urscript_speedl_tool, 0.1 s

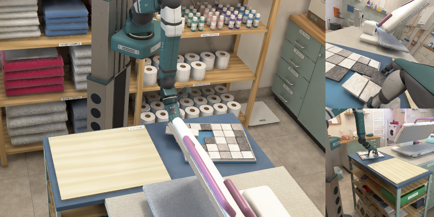R 196 1187 1525, 37 93 -3, -6 0 -100, 62, tips 16 -5 125, 15 99 126, 7 45 62. Base. Camera 2099, 6 57 82, 100 -10 0

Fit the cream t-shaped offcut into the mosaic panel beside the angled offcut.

speedl(in_tool([0.164, -0.055, 0.069, 0.13, 0.01, -0.36]), a=5)
rq_move(129)
set_thumb([0.000, 0.000, 0.000])
set_index([0.000, 0.000, 0.000])
set_middle([0.000, 0.000, 0.000])
set_base([0.000, 0.000, 0.00])
